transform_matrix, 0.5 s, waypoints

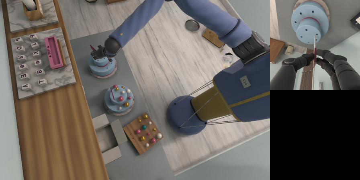R 899 -697 318, 27 -60 -75, 91 41 0, 0, tips 0 -11 176, 15 11 177, -15 10 178. Base. Camera 944 -36 1262, -19 -28 -94, -92 39 7
matrix: -0.307 0.914 0.266 0.899 0.686 0.406 -0.604 -0.697 -0.660 -0.002 -0.751 0.318; gripper: 0.000; thumb: 0.000 -0.011 0.176; index: 0.015 0.011 0.177; middle: -0.015 0.010 0.178
base: 0.000 0.000 0.000

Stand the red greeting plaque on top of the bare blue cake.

matrix: -0.313 0.897 0.314 0.905 0.684 0.442 -0.581 -0.698 -0.659 0.033 -0.751 0.309; thumb: 0.000 0.019 0.158; index: 0.015 -0.013 0.165; middle: -0.015 -0.014 0.165
